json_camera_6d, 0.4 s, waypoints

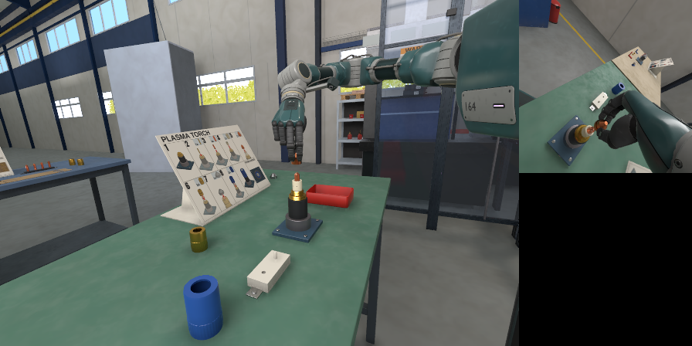R 93 -46 614, 6 97 24, -27 25 -93, 13, tips 15 33 124, 23 61 125, 6 61 126, -10 43 56, -22 42 51. Base. Camera 1176, -6 -97 -24
{"arm": {"position": [0.093, -0.046, 0.614], "rotation": [0.962, 0.010, -0.272, -0.266, 0.246, -0.932], "gripper": 0.013, "thumb": [0.015, 0.033, 0.124], "index": [0.023, 0.061, 0.125], "middle": [0.006, 0.061, 0.126], "ring": [-0.010, 0.043, 0.056], "little": [-0.022, 0.042, 0.051]}, "base": [0.000, 0.000, 0.000]}

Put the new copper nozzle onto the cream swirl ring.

{"arm": {"position": [0.094, -0.041, 0.616], "rotation": [0.962, 0.008, -0.272, -0.266, 0.247, -0.932], "gripper": 0.000, "thumb": [0.016, 0.044, 0.121], "index": [0.023, 0.056, 0.124], "middle": [0.006, 0.055, 0.123], "ring": [-0.010, 0.042, 0.056], "little": [-0.021, 0.040, 0.052]}, "base": [0.000, 0.000, 0.000]}
